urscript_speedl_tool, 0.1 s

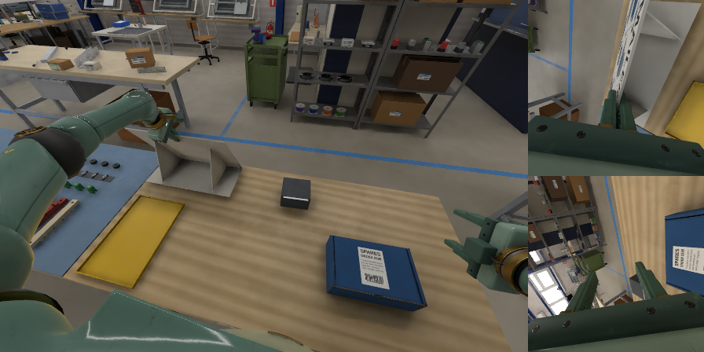R 417 389 217, 16 57 81, -10 82 -56, 60. L -341 458 650, 11 88 47, -20 48 -85, 3. Base. Head 17 46. Camera 1568, 0 72 70, 100 0 0

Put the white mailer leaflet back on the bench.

speedl(in_tool([0.000, 0.000, 0.000, 0.00, 0.00, 0.00]), a=5) # right
rq_move(115) # right
speedl(in_tool([0.000, 0.000, 0.000, 0.00, 0.00, 0.00]), a=5) # left
rq_move(255) # left
set_base([0.000, 0.000, 0.00])
set_head([0.00, 0.00])
